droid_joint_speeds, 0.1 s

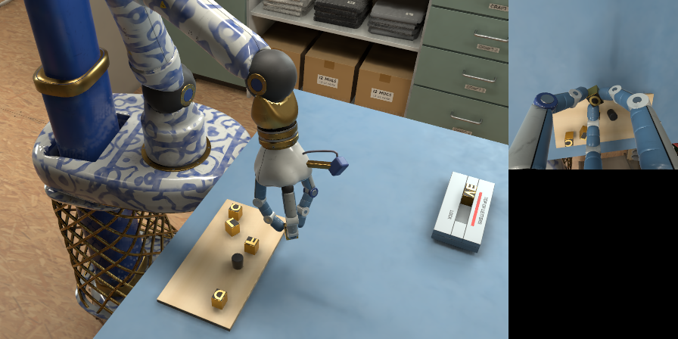R joints -71 -20 -100 110 -29 54 110, 392 -298 945, 20 -19 -96, -61 -79 3, 19, tips 0 -17 146, 15 9 146, -15 9 146. Torso joints 401. Base. Camera 504 -903 1604, -21 72 -66, 96 27 0

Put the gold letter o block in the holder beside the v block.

[-1.00, 0.00, -0.50, -0.14, -0.05, -0.23, 1.04, 0.97, 0.000, 0.000, 0.000, 0.000, 0.000, 0.000, 0.000, 0.000, 0.000, 0.000, 0.000, 0.000, 0.00]
